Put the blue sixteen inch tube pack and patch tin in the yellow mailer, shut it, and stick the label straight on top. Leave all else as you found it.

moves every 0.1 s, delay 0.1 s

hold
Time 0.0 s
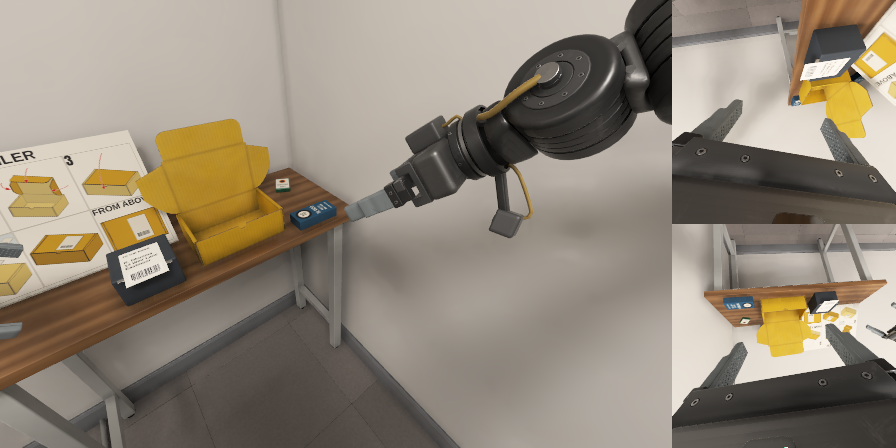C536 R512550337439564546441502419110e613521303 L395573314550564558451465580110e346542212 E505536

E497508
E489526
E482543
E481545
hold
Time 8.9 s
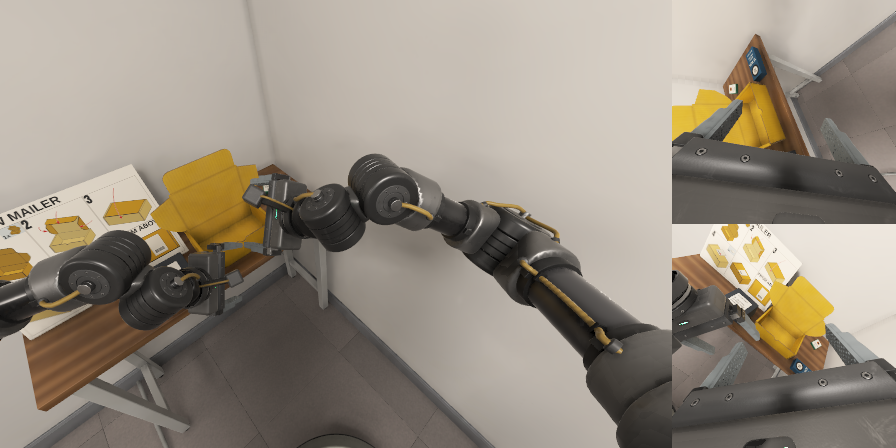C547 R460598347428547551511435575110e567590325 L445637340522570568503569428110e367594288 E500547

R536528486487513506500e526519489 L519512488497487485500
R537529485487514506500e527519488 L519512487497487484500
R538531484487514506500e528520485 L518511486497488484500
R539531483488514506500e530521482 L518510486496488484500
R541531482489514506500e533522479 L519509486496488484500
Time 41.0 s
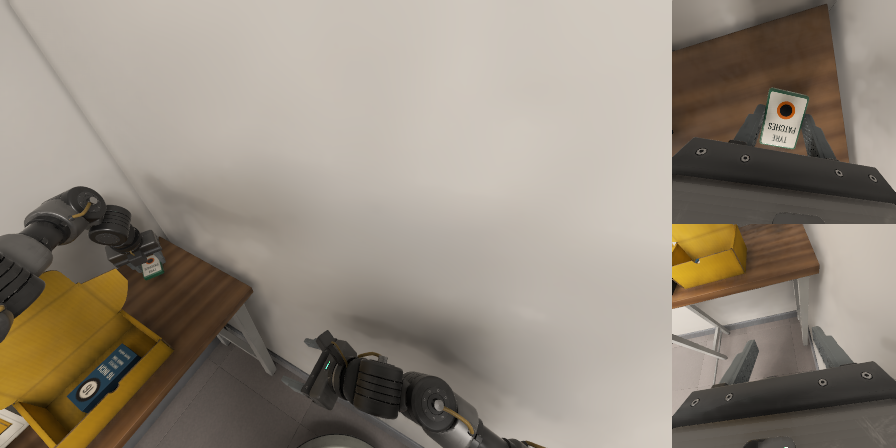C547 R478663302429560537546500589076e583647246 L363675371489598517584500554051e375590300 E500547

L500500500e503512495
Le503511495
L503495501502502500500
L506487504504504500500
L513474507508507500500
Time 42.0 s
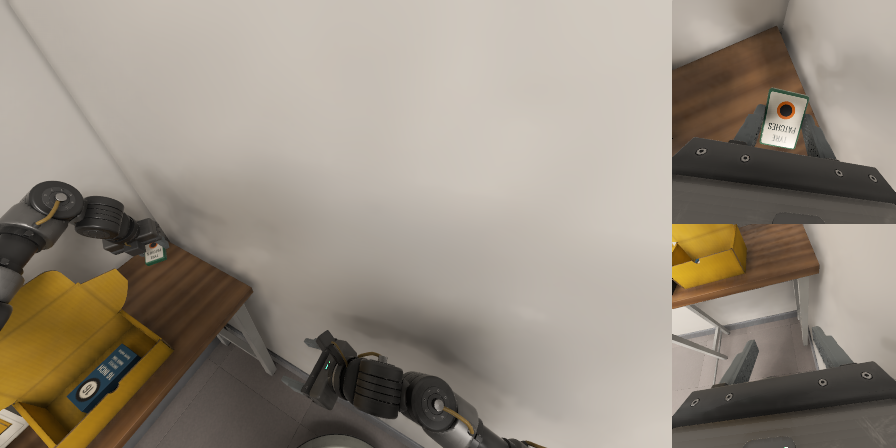C547 R478663302429560537546500589076e583647246 L373656373494593537592491537051e366594287 E500547

L528468463509507498500e468479462
L525476454506504497500
L520484447504501497500
L515490443502499498500
L509497441499496498500
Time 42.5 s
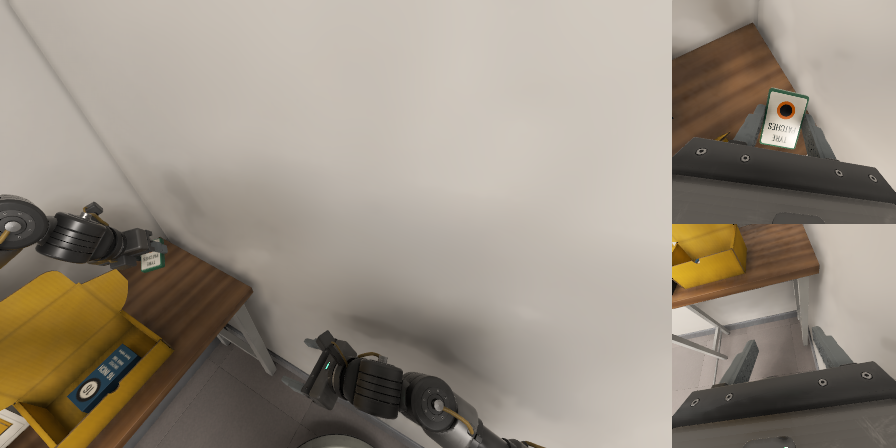C547 R478664302429560537546500589076e583647246 L386641355500586551595485526051e352587269 E500547

L504502440497493498500
L498507440494490498500
L493511440492488498500
L487515442491486498500
L482517446490484498500
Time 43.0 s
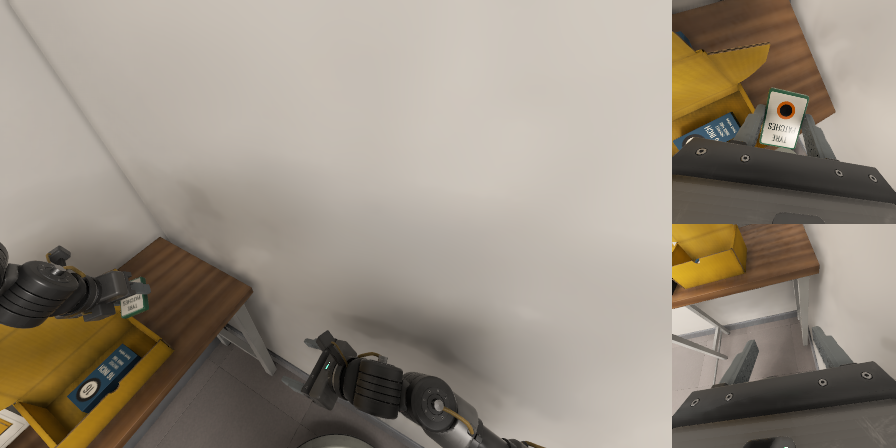C547 R478664302429560537546500589076e583647246 L387642325496589546591484539051e344576254 E500547

L477518452489483499500
L475519458488483499500
L480515471491487499500
L487509483494492500500
L492505492497495500500
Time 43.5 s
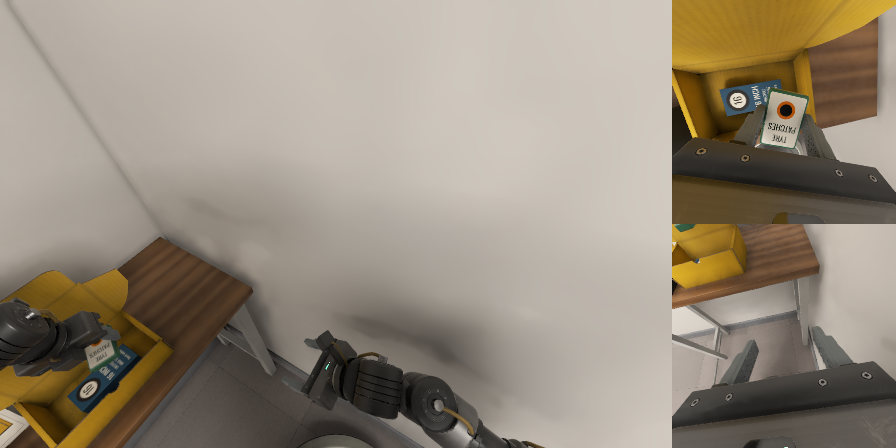C547 R478664302429560537546500589076e583647246 L377651303488595528577491563051e341566246 E500547

L494504494498496500500
L494504494497497500500
L494503495497497500500
L497504498e501508499
L499504500498499500500e503524496
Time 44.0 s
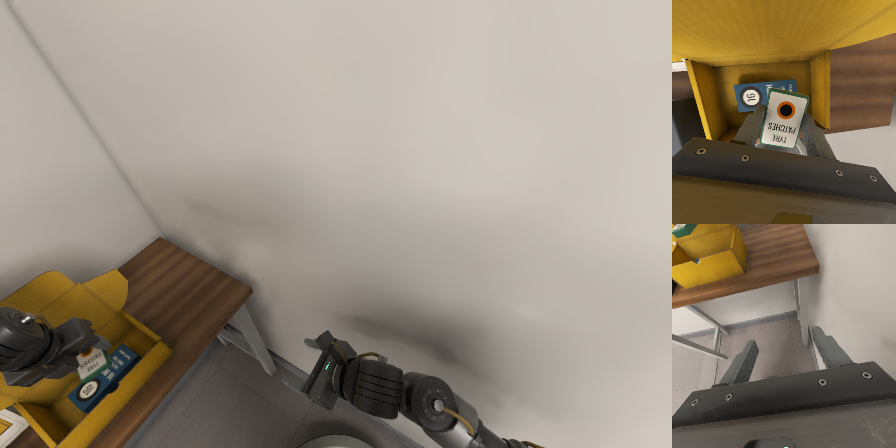C547 R478664302429560537546500589076e583647246 L374653300486596523572494569051e341565245 E500547

L498505497498498500500e506538489
L488506491497494500500e506535482
L479512487496491501500e502514485
L478515490495491501500e498496496
L484513497e498491502
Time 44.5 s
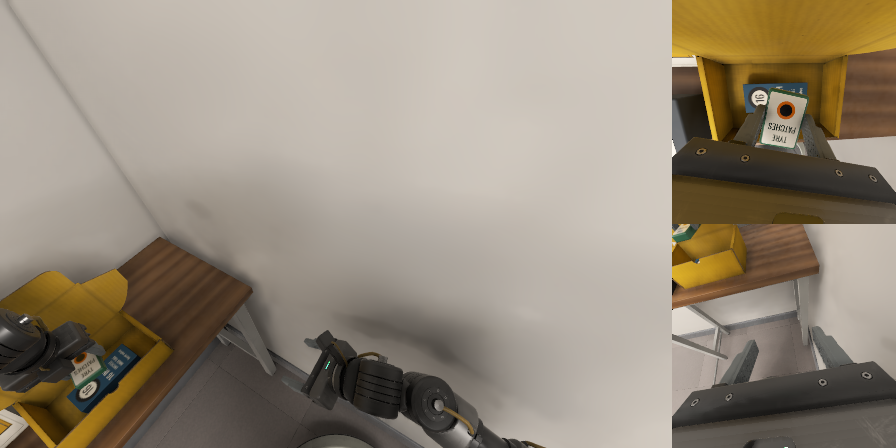C547 R478663302429560537546500589076e583647246 L369656297485597517567497574051e343577240 E500547

L491509501498498500500e499494503
Le499497501
hold
hold
hold
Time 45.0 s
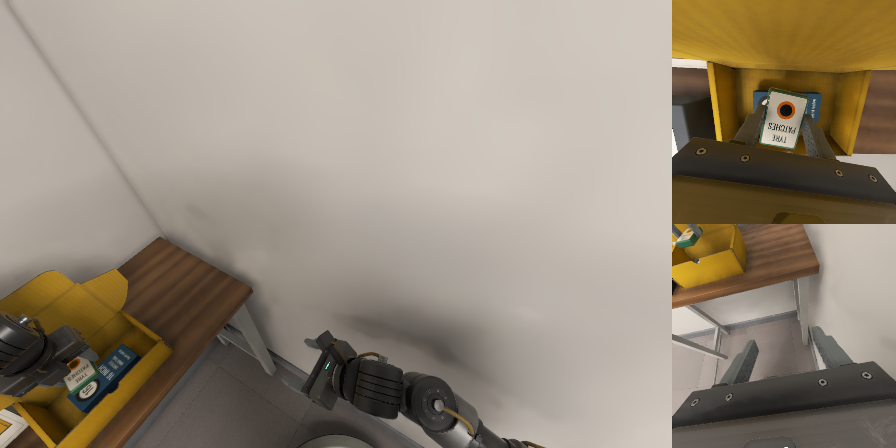C547 R478663301429560537546500589076e583647246 L365660296484598513563500578051e342574241 E500547

L500506501e500501500
L500514501e501504501
L500523501500499500500
L500529500
L500528500
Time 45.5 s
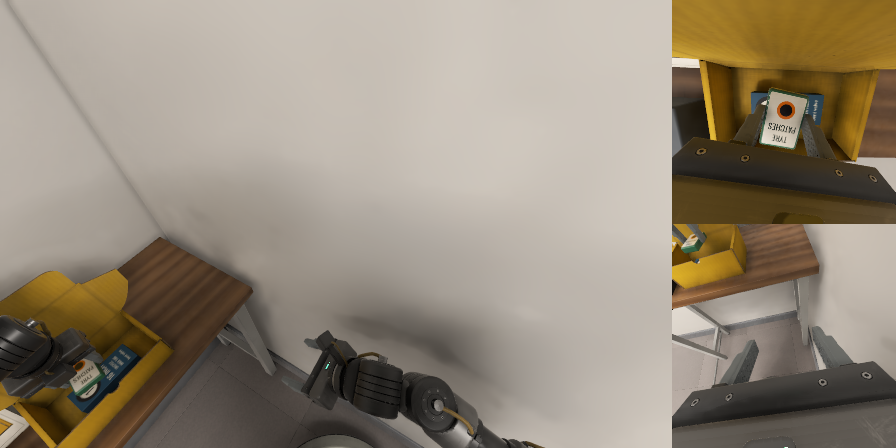C547 R478664302429560537546500589076e583647246 L365666296484598512563500578051e343577241 E500547

L500523499
L500513500
L501507500501500500514
hold
hold
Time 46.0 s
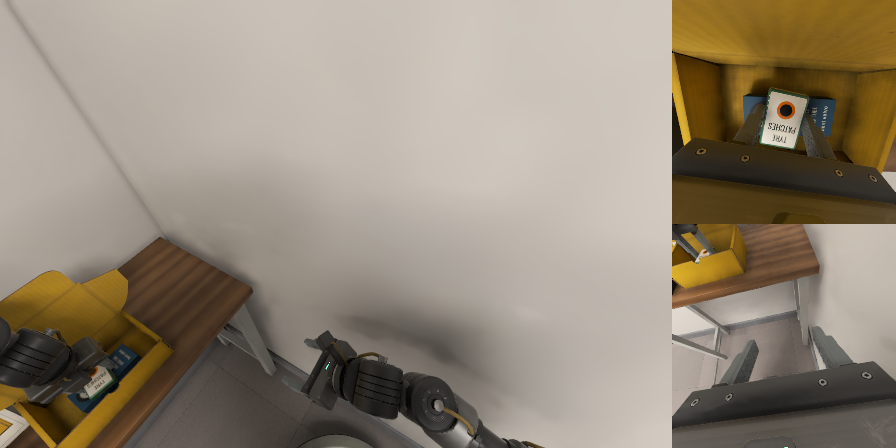C547 R478664302429560537546500589076e583647246 L365676296484598513563500578052e345584239 E500547

hold
hold
hold
L500494500
L500488500
L501477501500501501500
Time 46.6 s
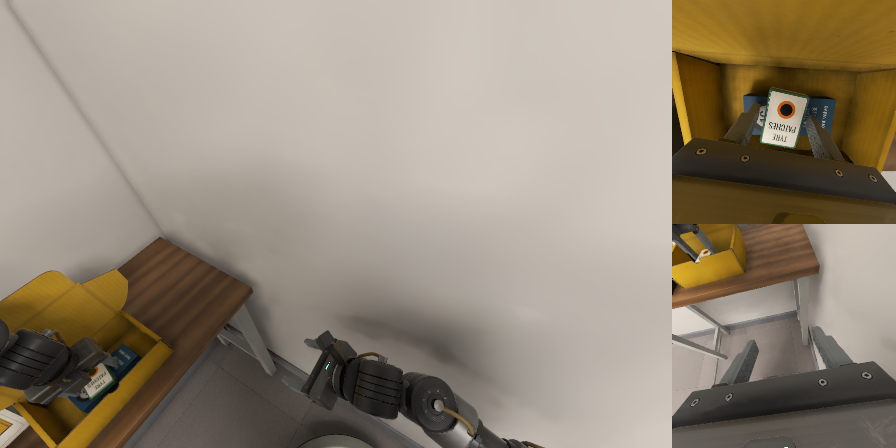C547 R478664302429560537546500589076e583647246 L365674296484598513563500578065e345584239 E500547

L504470503501503501497
L509469508502507501500
L516476512504511502500e499493508
L522484517506514503497e501502510
L526490520507517504500e503509511
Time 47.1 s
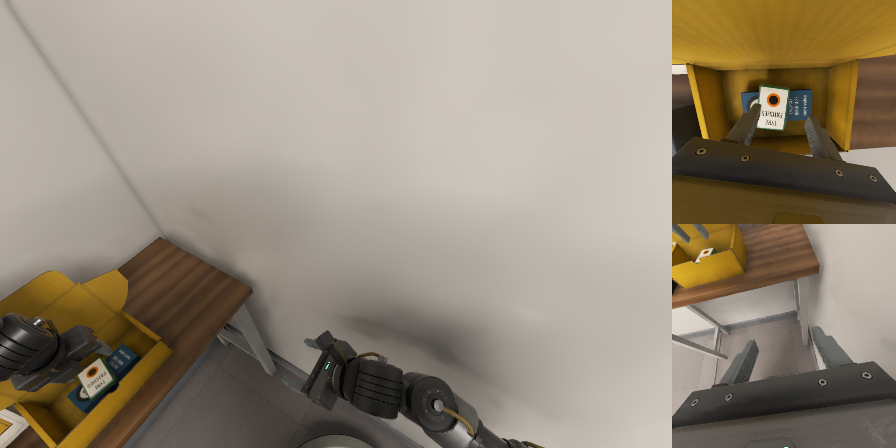C547 R478664302429560537546500589076e583647246 L369662300483597519571498570059e343577242 E500547

L528493522507519504497e504511513
L528494522508519504500e506513511
L528493521508519504497e506515508
L529493520508519504500
L529493521508519504497
